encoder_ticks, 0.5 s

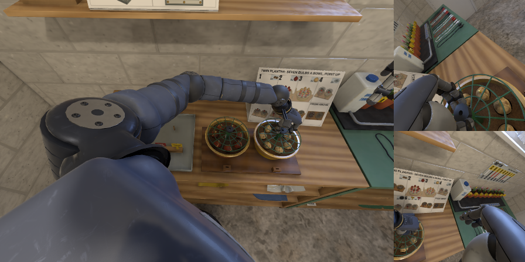R joints 98 20 -70 97 -116 102 -111, 552 -28 539, 0 0 -100, 100 0 0, 96, tips 15 -12 123, 21 106 124, 4 106 125, -13 107 122, -28 104 102. L joints 62 24 -77 68 68 -44 -4, 641 64 169, 0 0 -100, -70 71 0, 23, tips 21 -26 124, 23 -65 125, 5 -63 125, -10 -43 56, -22 -42 51. Torso joints 924. Base. Head 46 57. Camera 97 51 762, 37 39 -84, 73 -69 0
3164,2279,1256,3155,727,3206,788,96,15,-12,123,21,106,124,4,106,125,-13,107,122,-28,104,102,2748,2324,1171,2825,2819,1544,2007,23,21,-26,124,23,-65,125,5,-63,125,-10,-43,56,-22,-42,51,924,0,0,2048,2577,2700

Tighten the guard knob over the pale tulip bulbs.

3164,2279,1255,3153,727,3205,787,96,15,-12,123,21,106,124,4,106,125,-13,107,122,-28,104,102,2750,2289,1215,2717,3021,1486,1639,8,6,-56,112,22,-50,120,6,-51,119,-11,-43,56,-21,-41,52,924,0,0,2048,2576,2700
